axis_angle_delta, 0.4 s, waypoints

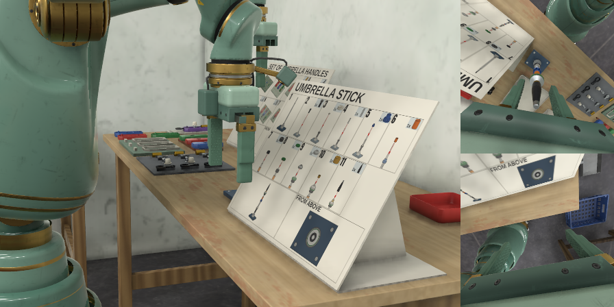R 291 -407 161, 0 0 -100, 0 -100 0, 110. L 473 -54 258, 0 -1 -100, -40 92 -1, 50. Base. Camera -26 -1220 353, 36 91 -19, 93 -36 1

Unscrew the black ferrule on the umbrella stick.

right position: 0.0 0.0 0.0
left position: 0.1 0.0 0.0; rotation: -0.01 0.03 1.00 1.0; gripper: 0.8
